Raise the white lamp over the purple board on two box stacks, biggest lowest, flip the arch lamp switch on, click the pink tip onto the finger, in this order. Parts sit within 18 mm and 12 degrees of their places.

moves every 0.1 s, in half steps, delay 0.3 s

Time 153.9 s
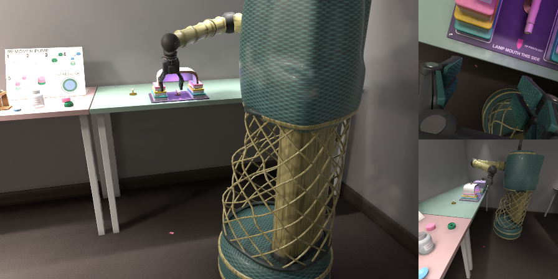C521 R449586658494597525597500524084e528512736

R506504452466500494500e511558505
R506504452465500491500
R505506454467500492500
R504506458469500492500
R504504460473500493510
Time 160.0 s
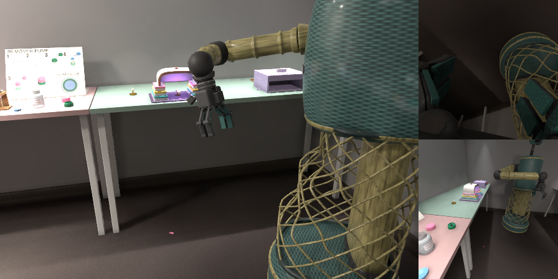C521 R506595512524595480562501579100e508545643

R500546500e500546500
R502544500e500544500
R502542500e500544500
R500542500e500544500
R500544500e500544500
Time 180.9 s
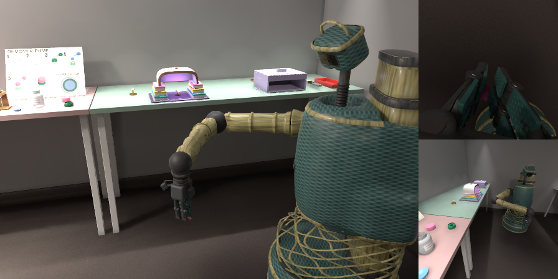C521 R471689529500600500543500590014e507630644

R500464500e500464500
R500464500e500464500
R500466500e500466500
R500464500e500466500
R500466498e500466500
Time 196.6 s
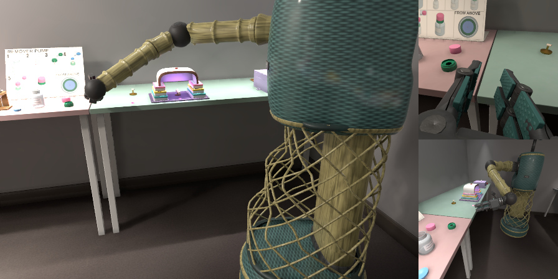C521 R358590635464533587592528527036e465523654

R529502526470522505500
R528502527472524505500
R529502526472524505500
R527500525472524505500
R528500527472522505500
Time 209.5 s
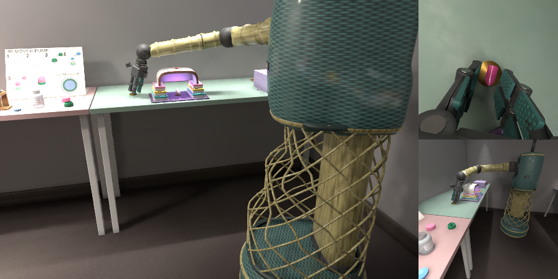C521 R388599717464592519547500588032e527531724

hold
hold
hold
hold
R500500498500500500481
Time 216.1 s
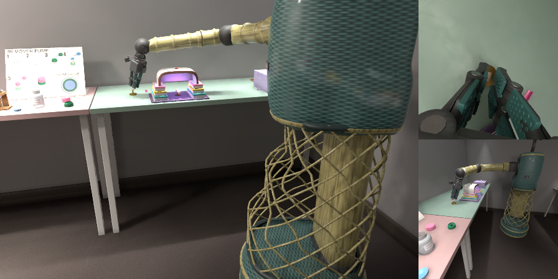C521 R388592717465592519549500587013e526528724

hold
hold
hold
hold
hold
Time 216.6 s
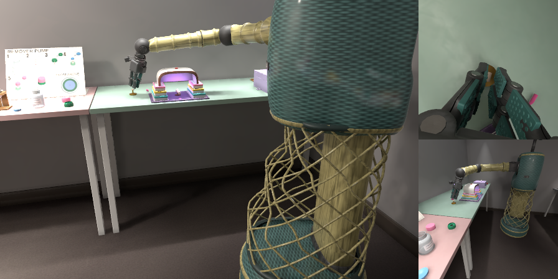C521 R388592717465592519549500587013e526528724

hold
hold
hold
hold
hold
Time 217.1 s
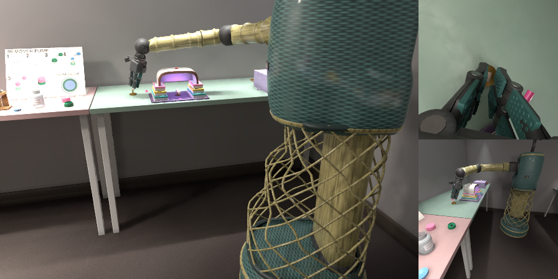C521 R388592717465592519549500587013e526528724

hold
hold
hold
hold
hold
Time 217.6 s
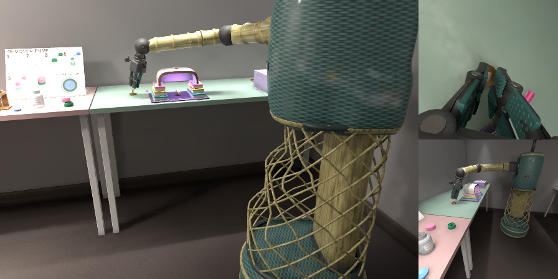C521 R388592717465592519549500587013e526528724

hold
hold
hold
hold
hold
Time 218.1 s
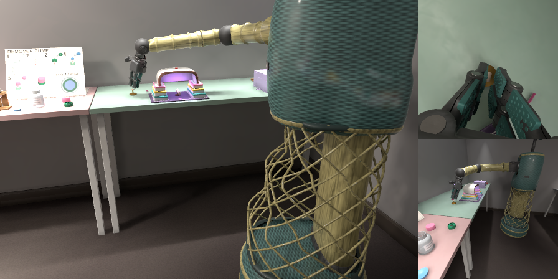C521 R388592717465592519549500587013e526528724

hold
hold
hold
hold
hold
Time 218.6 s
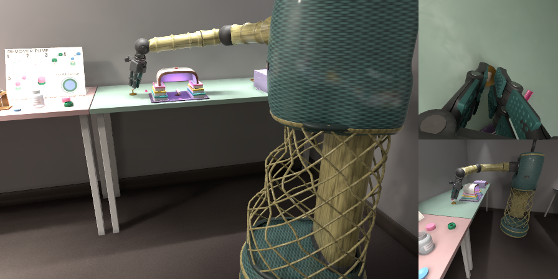C521 R388592717465592519549500587013e526528724

hold
hold
hold
R504488501
R509480506499502498508
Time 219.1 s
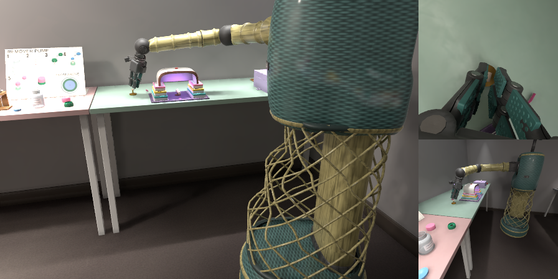C521 R388592717465592519549500587013e526528724

R518482519494508492500
R528490529489516485517e498498500
R534498537486520480500e500502498
R538502540484522480506
R539510542482522479500
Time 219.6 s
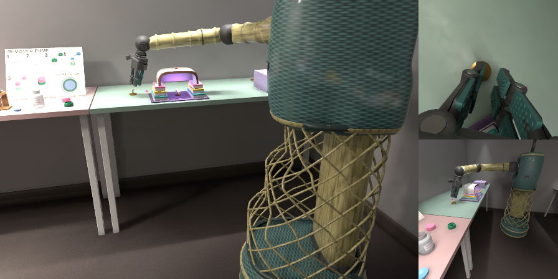C521 R390589720470594518553501585024e527527725

R538514540482522479500
R533520533486522480500
R526524527488518483500
R520518519491512487500
R514510512494508490500
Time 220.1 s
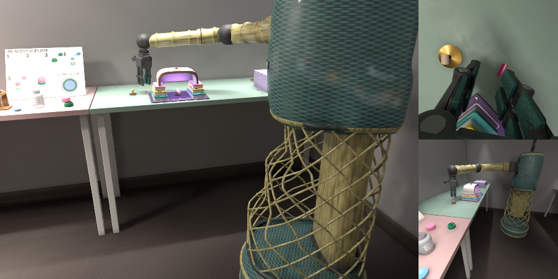C521 R400592732491599506569502572036e526527724

R505504503
R500500498
hold
hold
hold
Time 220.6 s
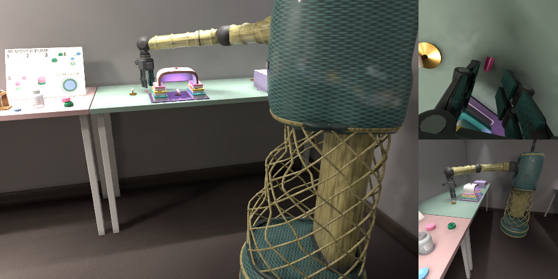C521 R404596736500600500575500566036e523529722

hold
hold
hold
hold
hold
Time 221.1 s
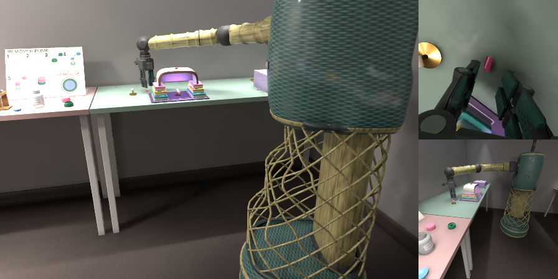C521 R404596735500600500575500566036e523529722

hold
R500498498500526500500
R500498498502556500500
R500498498502578500500e500504500
R500498498502592500500
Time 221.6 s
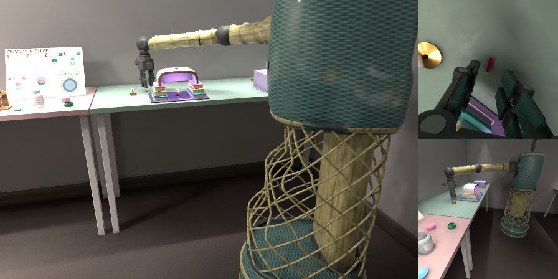C521 R404596735500600500577500564036e523529722

R500498500502598500500
R500498500501600502500e504504501
R502500499502600500500
R502498499502600500500
R499496498504600501500
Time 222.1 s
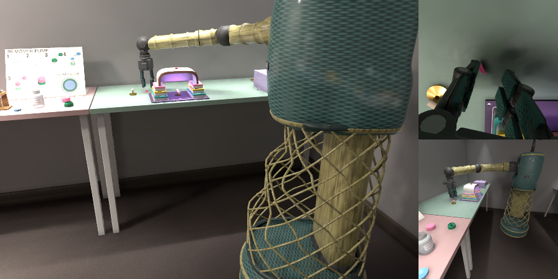C521 R404596736501600500599499488036e523529722

R500498498504602501500e498504500
R500498498502602500500
R500498498501600502500
R500498498501600502500
R500498498502600500500e502506499
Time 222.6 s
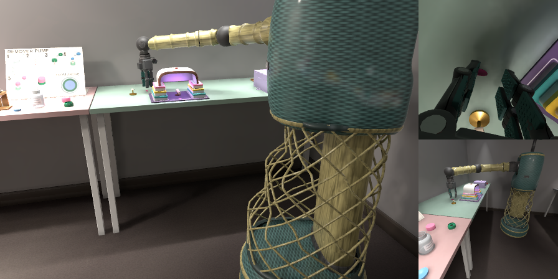C521 R404596735501600500547500412036e523529722

R500498498502600500500
R500500498502598500500
R500498500502584500500
R500498498502564500496
R501502494502536500500
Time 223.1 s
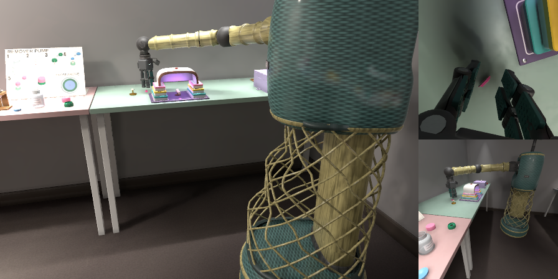C521 R404596735501600500455500411036e523530722

R502506492500512500495
R502506492
R499506494e504510499
R499504496
hold
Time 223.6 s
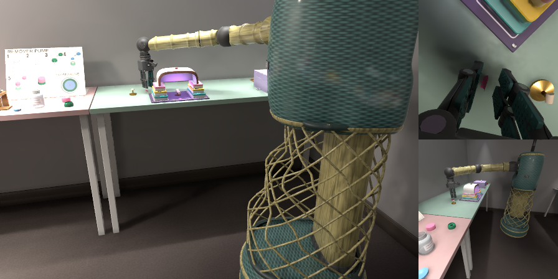C521 R404597735501600499424500436027e523530722

hold
hold
hold
R501508496501498502500
R503518497
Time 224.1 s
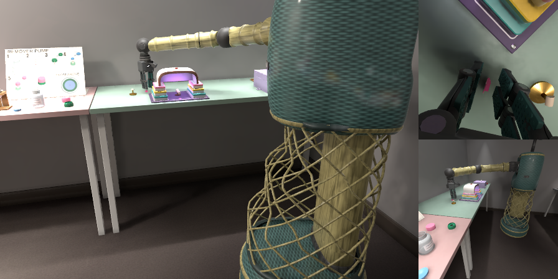C521 R404598734501600499424500435027e523531722

R503522497
R501520496
R500516498
R500510498
R500504498
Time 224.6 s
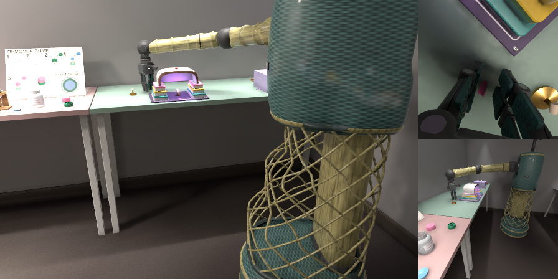C521 R404602734500600500424500435027e524532722

hold
R500500498500500500489
hold
hold
hold
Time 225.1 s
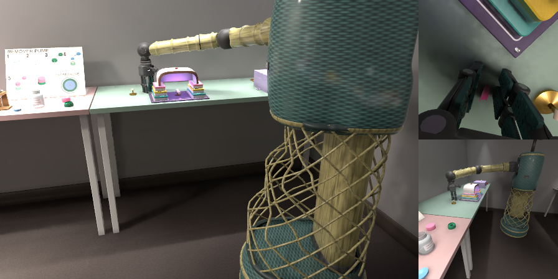C521 R404604734499600500424500435027e524533722

hold
hold
hold
hold
hold
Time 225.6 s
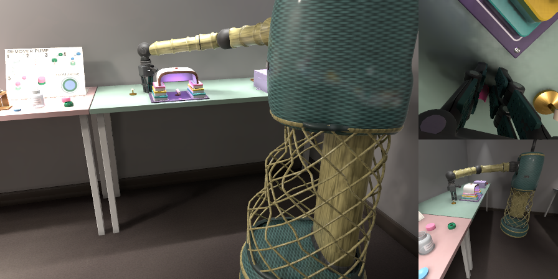C521 R404604734499600500424499435016e524533722

hold
hold
hold
hold
hold
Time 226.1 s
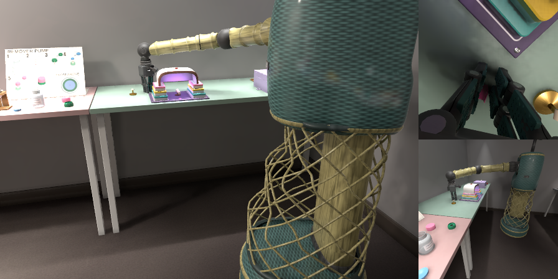C521 R404604734499600500424499435016e524533722

hold
hold
hold
hold
hold
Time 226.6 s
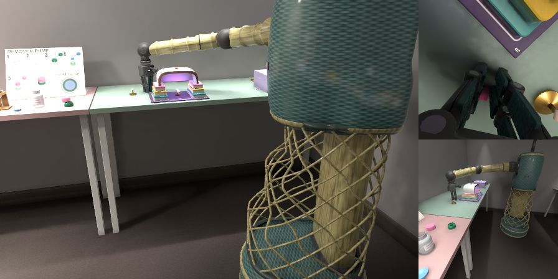C521 R404604734499600500424500435016e524533722

hold
hold
hold
hold
hold
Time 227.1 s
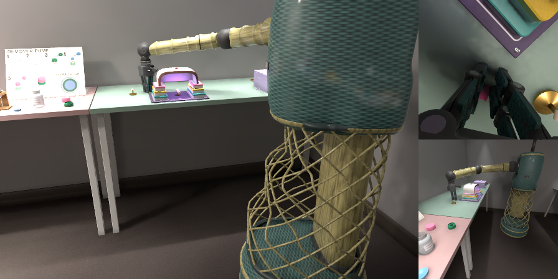C521 R404604734499600500424500435016e524533722

hold
hold
hold
hold
hold
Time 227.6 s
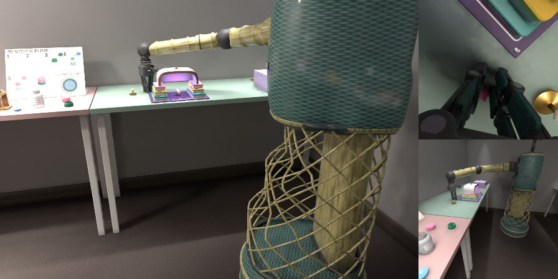C521 R404604734499600500424500435016e524533722

hold
hold
hold
hold
hold
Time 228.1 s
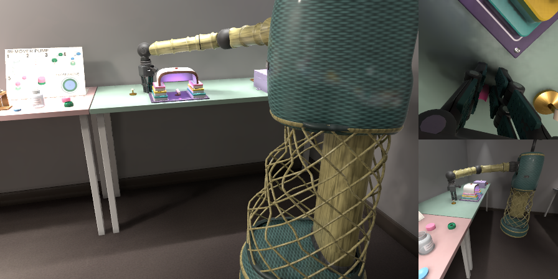C521 R404604734499600500424500435016e524533722

hold
hold
hold
hold
hold
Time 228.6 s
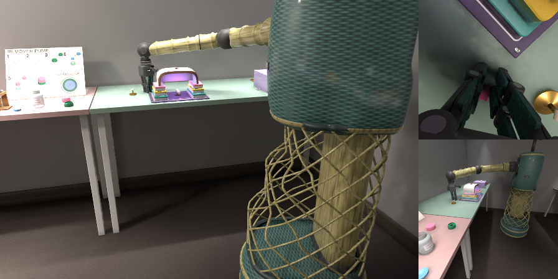C521 R404604734499600500424500435016e524533722

hold
hold
hold
hold
hold
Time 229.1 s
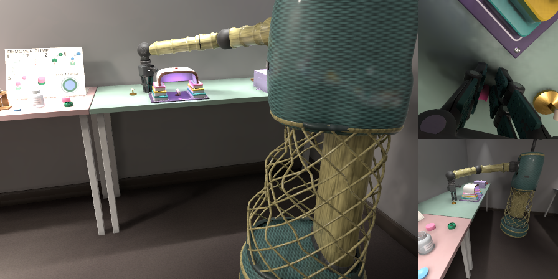C521 R404604734499600500424500435016e524533722

hold
hold
hold
hold
hold
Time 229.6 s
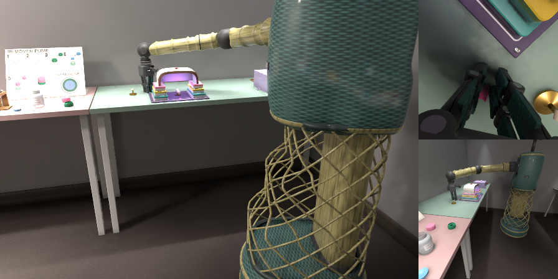C521 R404604734499600500424500435016e524533722

hold
hold
hold
hold
hold
